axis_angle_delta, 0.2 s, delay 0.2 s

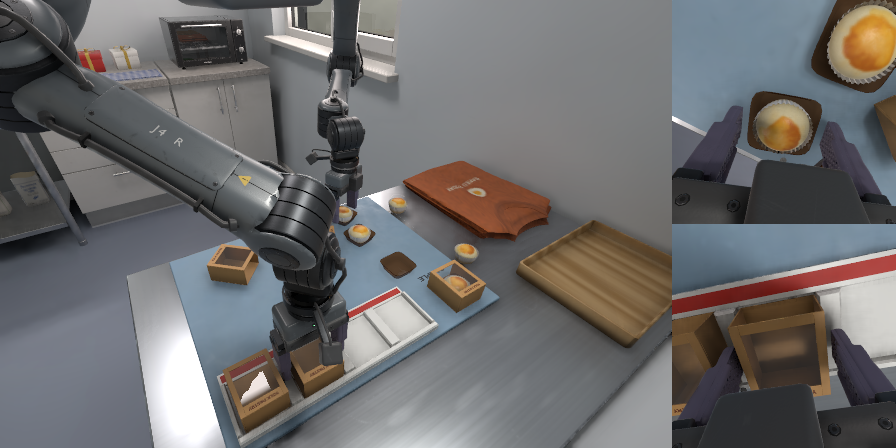R 456 -279 52, 0 0 -100, 26 97 0, 84. L 204 64 44, 0 0 -100, 15 -99 0, 74. Base. Camera 688 -473 532, -55 58 -59, 72 69 1

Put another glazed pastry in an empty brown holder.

right position: -2.6 2.7 3.8; rotation: 0.03 0.02 -1.00 14.6
left position: 4.2 1.4 3.2; rotation: 0.00 0.00 -1.00 15.5
base: 0.0 0.0 0.0
